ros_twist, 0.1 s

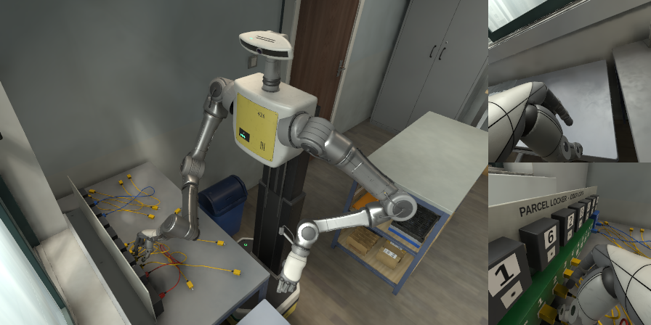R 627 -104 80, 50 7 -87, 13 -99 0, 17, tips 15 28 134, 17 73 135, 7 49 71, -11 45 65. L 300 370 117, 9 -15 -98, -86 -50 0, 18, tips 15 -27 135, 16 -75 136, 7 -47 80, -11 -43 72. Base. Camera 845 701 1146, -55 -57 -61, -74 67 4

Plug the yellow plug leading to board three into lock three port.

right_twist: {linear: {x: -0.053, y: 0.092, z: 0.006}, angular: {x: -0.01, y: 0.01, z: 0.68}}
right_gripper: {position: 0.017}
right_thumb: {thumb_x: 0.000, thumb_y: 0.000, thumb_z: 0.000}
right_index: {index_x: 0.000, index_y: 0.000, index_z: 0.000}
right_middle: {middle_x: -0.005, middle_y: -0.005, middle_z: 0.032}
right_ring: {ring_x: 0.000, ring_y: 0.000, ring_z: 0.010}
left_twist: {linear: {x: 0.000, y: 0.000, z: 0.000}, angular: {x: 0.00, y: 0.00, z: 0.00}}
left_gripper: {position: 0.018}
left_thumb: {thumb_x: 0.000, thumb_y: 0.000, thumb_z: 0.000}
left_index: {index_x: 0.000, index_y: 0.000, index_z: 0.000}
left_middle: {middle_x: 0.000, middle_y: 0.000, middle_z: 0.000}
left_ring: {ring_x: 0.000, ring_y: 0.000, ring_z: 0.000}
cmd_vel: {linear: {x: 0.000, y: 0.000}, angular: {z: 0.00}}
